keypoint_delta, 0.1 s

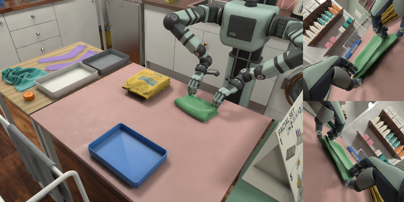R 231 700 1034, -25 88 -41, -45 -48 -76, 23, tips 12 21 105, 17 57 105, 3 57 106, -11 58 102. L 326 696 922, -35 91 -22, 76 41 51, 23, tips 12 -22 104, 18 -57 105, 3 -57 105, -11 -58 102. Base. Camera 1534, 0 59 81, 100 0 0

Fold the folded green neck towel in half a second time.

R500491497510506514505506505t500499500i500501500m500501500r500501500 L497491499512504510503504505t500501500i500499500m500499500r500499500
